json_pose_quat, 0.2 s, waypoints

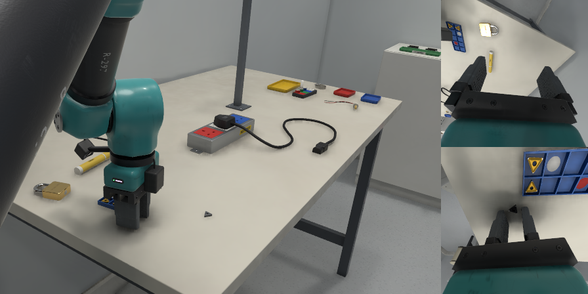R 622 -6 14, 0 0 -100, 100 7 0, 27. L 631 260 214, 0 0 -100, 0 100 0, 94. Camera 90 -322 403, 88 28 -39, 34 -94 8
{"right": {"position": [0.622, -0.006, 0.014], "rotation": [0.000, -0.683, -0.730, 0.001], "gripper": 0.027}, "left": {"position": [0.631, 0.260, 0.214], "rotation": [0.001, 0.000, 1.000, 0.000], "gripper": 0.094}}

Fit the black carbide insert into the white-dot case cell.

{"right": {"gripper": 0.009}}
